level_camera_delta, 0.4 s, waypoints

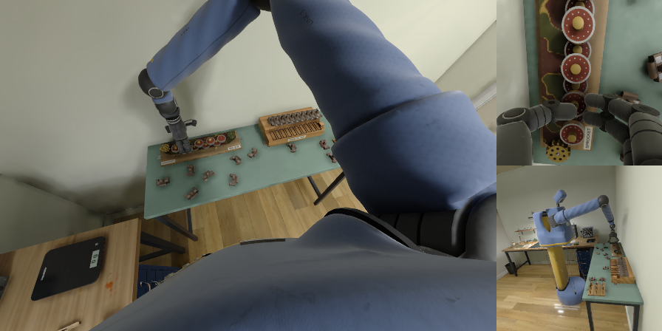R -313 663 544, -1 100 3, 27 3 -96, 9, tips 0 -15 149, 15 17 159, -15 17 159. Base. Head -16 57. Camera 1529, 0 84 54, 100 0 0

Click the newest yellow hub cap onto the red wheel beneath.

R501504494498499499517t500486516i500504501m500505501 B500500500
